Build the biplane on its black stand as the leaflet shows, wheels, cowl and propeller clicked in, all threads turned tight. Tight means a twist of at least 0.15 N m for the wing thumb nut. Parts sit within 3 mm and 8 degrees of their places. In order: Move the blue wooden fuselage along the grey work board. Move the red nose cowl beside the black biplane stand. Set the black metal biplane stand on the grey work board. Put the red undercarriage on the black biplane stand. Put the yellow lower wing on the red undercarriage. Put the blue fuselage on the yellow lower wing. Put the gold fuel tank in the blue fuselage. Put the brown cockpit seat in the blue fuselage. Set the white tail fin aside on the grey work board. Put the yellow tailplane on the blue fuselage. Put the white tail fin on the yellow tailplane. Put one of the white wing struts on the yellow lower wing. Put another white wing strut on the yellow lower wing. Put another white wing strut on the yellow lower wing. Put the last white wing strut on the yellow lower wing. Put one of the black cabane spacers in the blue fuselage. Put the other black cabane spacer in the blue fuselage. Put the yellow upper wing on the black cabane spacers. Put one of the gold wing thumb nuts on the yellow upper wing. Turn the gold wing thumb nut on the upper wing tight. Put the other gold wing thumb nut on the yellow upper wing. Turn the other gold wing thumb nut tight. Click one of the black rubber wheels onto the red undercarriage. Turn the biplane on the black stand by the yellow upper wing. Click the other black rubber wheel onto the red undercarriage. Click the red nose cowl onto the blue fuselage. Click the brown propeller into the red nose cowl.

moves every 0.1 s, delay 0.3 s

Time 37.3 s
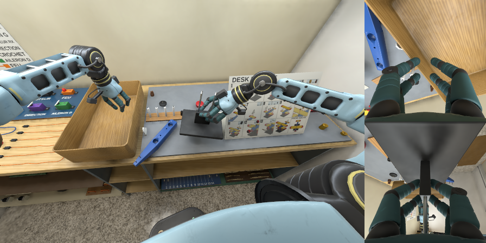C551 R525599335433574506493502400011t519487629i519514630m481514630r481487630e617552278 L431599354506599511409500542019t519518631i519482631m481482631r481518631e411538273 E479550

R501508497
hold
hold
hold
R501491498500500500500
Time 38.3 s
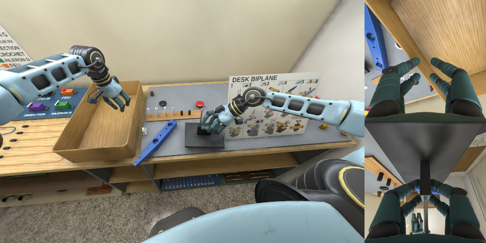C551 R527614334436577501498499400011t519487629i519514630m481514630r481487630e615553281 L431599354506599511409500542019t519518631i519482631m481482631r481518631e411538272 E479550

R501505498500499502500
R501506498
R501507497
R501506497
R501504497
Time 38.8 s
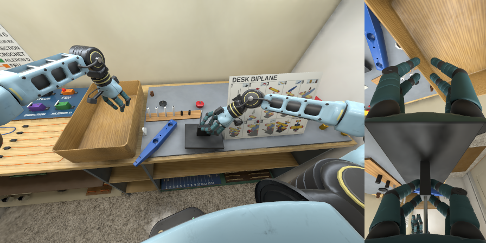C551 R527618335435576500499499400011t519487629i519514630m481514630r481487630e614553282 L431599354506599511409500542019t519518631i519482631m481482631r481518631e411538272 E479550

R501501497
R501501497
hold
R501501498
hold
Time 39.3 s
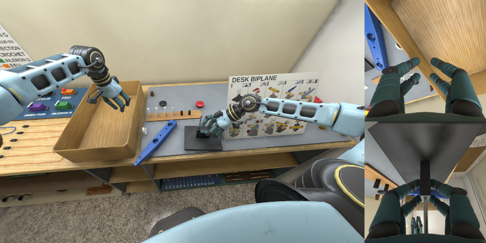C551 R527622335435576501498499400011t519487629i519514630m481513630r481486630e614554284 L431599354506599511409500542019t519518631i519482631m481482631r481518631e412538273 E479550

hold
R502493499
hold
hold
hold
R501492497
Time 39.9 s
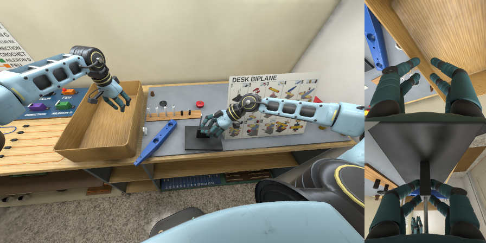C551 R527621335435576500499498400011t519487629i519514630m481514630r481487630e614554284 L432599354506599511409500542019t519518631i519482631m481482631r481518631e412538273 E479550

R501492497500500500500
hold
hold
R501492497
hold
